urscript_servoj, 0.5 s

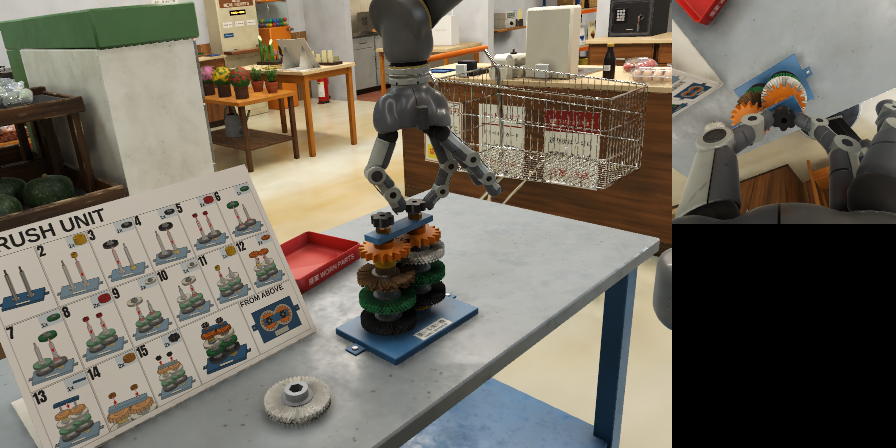R joints -31 17 0 106 -18 67 122, 495 255 1008, 0 0 -100, -34 -94 0, 26, tips 0 -26 175, 30 119 161, 0 24 177, -30 119 161. Torso joints 719. Base. Camera -225 771 1306, 83 -43 -35, -49 -87 -9
servoj([-0.5362, 0.2978, -0.0060, 1.8429, -0.3225, 1.1714, 2.1246])
rq_move(211)
set_thumb([0.000, -0.026, 0.175])
set_index([0.030, 0.119, 0.161])
set_middle([0.000, 0.024, 0.177])
set_ring([-0.030, 0.119, 0.161])
set_torso([0.719])
set_base([0.000, 0.000, 0.0000])

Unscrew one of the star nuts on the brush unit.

servoj([-0.4879, 0.2983, 0.0508, 1.8428, -0.3417, 1.1707, 1.7686])
rq_move(237)
set_thumb([0.000, -0.013, 0.171])
set_index([0.030, 0.105, 0.171])
set_middle([0.000, 0.003, 0.170])
set_ring([-0.030, 0.105, 0.171])
set_base([0.000, 0.000, -0.0003])
